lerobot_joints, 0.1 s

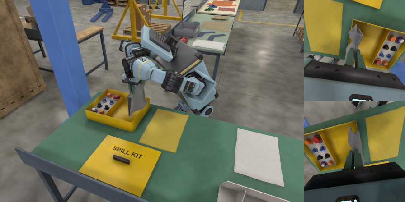R joints 142 11 -80 102 115 -98 50, 377 17 281, -1 0 -100, -71 71 1, 5. L joints 154 28 -102 99 -60 91 112, 469 111 280, 0 0 -100, 70 -71 0, 7. Torso joints 371. Base. Camera 760 1160 996, -30 -75 -59, -92 39 -1
{"right_j1.pos": 141.9, "right_j2.pos": 11.0, "right_j3.pos": -80.5, "right_j4.pos": 102.0, "right_j5.pos": 115.0, "right_j6.pos": -97.9, "right_j7.pos": 49.8, "right_grip.pos": 4, "left_j1.pos": 153.8, "left_j2.pos": 28.5, "left_j3.pos": -101.9, "left_j4.pos": 99.0, "left_j5.pos": -59.9, "left_j6.pos": 90.7, "left_j7.pos": 112.3, "left_grip.pos": 7, "t1.pos": 371.3, "forward.pos": 0.0, "left.pos": 0.0, "turn_left.pos": 0.0}

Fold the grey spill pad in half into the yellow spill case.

{"right_j1.pos": 142.0, "right_j2.pos": 11.0, "right_j3.pos": -80.5, "right_j4.pos": 102.0, "right_j5.pos": 115.1, "right_j6.pos": -98.0, "right_j7.pos": 50.0, "right_grip.pos": 3, "left_j1.pos": 153.7, "left_j2.pos": 28.5, "left_j3.pos": -101.9, "left_j4.pos": 99.1, "left_j5.pos": -60.0, "left_j6.pos": 90.7, "left_j7.pos": 112.1, "left_grip.pos": 4, "t1.pos": 371.3, "forward.pos": 0.1, "left.pos": -0.4, "turn_left.pos": -0.4}
